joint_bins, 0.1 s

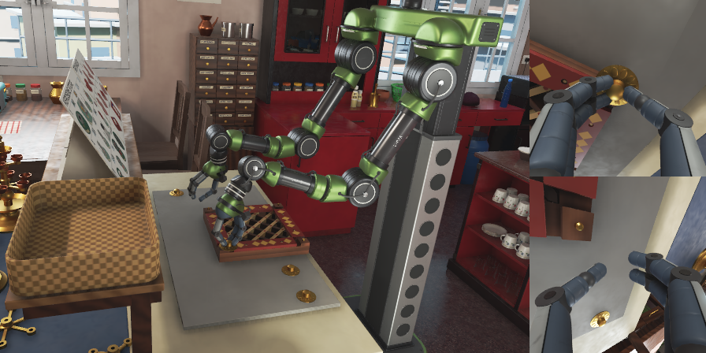R joints -5 23 80 -9 -110 -12, 669 -183 95, 54 4 -84, 80 29 53, 26, tips 0 -22 145, 12 21 146, -12 21 146. L joints -10 19 87 -20 -71 -149, 638 157 99, 0 0 -100, 94 35 0, 11, tips 0 14 144, 12 -14 146, -12 -14 146. Torso joints 628. Base. Camera 961 1331 808, -31 -87 -37, -95 31 8

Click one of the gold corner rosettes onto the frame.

136 130 123 150 130 156 53 128 128 128 128 128 128 128 128 128 126 129 125 128 130 128 1 128 128 128 128 128 128 128 128 128 128 128 128 128
